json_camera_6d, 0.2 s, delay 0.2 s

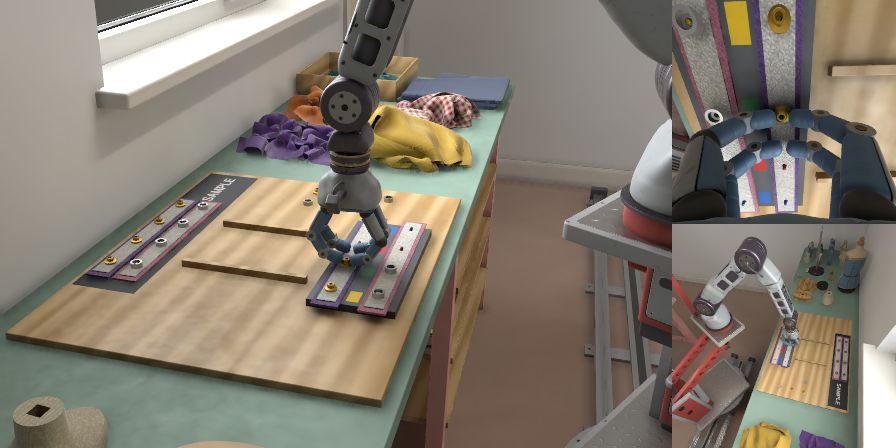R 20 54 1229, 0 91 41, -96 -12 26, 12, tips 19 -15 131, 18 13 131, -18 10 130, -18 -10 130. Base. Camera 581, 0 -91 -41
{"arm": {"position": [0.020, 0.054, 1.229], "rotation": [-0.283, 0.388, -0.877, -0.959, -0.119, 0.257], "gripper": 0.012, "thumb": [0.019, -0.015, 0.131], "index": [0.018, 0.013, 0.131], "middle": [-0.018, 0.010, 0.130], "ring": [-0.018, -0.010, 0.130]}, "base": [0.000, 0.000, 0.000]}

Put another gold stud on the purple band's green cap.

{"arm": {"position": [0.020, 0.056, 1.230], "rotation": [-0.283, 0.388, -0.877, -0.959, -0.120, 0.257], "gripper": 0.015, "thumb": [0.019, -0.017, 0.131], "index": [0.018, 0.015, 0.131], "middle": [-0.018, 0.011, 0.130], "ring": [-0.018, -0.011, 0.130]}, "base": [0.000, 0.000, 0.000]}
